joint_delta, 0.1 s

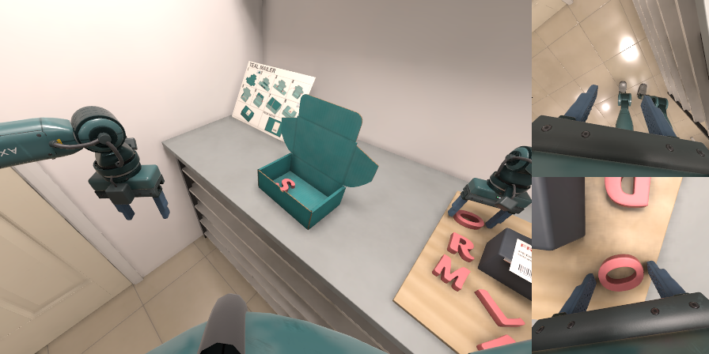R joints 83 73 -111 48 -72 69 8, 396 -670 868, 0 1 -100, 59 80 1, 82. L joints 101 48 -104 106 -84 83 -129, 447 209 991, -1 0 -100, -10 -100 0, 70. Torso joints 424. Base. Head -9 41. Camera 113 -13 1360, 74 -11 -66, -15 -99 0

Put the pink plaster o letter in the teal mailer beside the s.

R493497500496504494497500 B500500500
